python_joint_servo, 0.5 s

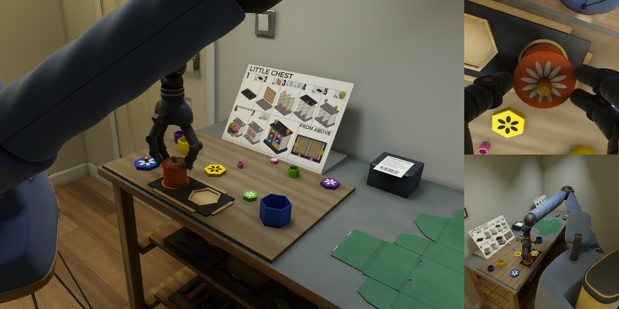R joints 126 20 -101 131 -68 27 72, 493 35 97, 0 1 -100, -66 75 1, 66, tips 0 -43 177, 15 45 178, -15 45 178. Torso joints 429. Base. Camera 300 -876 545, 33 84 -42, 93 -36 2
arm.servo_j([2.206, 0.341, -1.759, 2.283, -1.180, 0.466, 1.261])
arm.gripper.move(0.066)
arm.move_thumb(0.000, -0.043, 0.177)
arm.move_index(0.015, 0.045, 0.178)
arm.move_middle(-0.015, 0.045, 0.178)
torso.move(0.429)
base.move(0.000, 0.000, 0.000)

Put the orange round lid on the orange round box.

arm.servo_j([2.190, 0.340, -1.766, 2.292, -1.178, 0.444, 1.264])
arm.gripper.move(0.051)
arm.move_thumb(0.000, -0.040, 0.177)
arm.move_index(0.015, 0.043, 0.178)
arm.move_middle(-0.015, 0.042, 0.178)
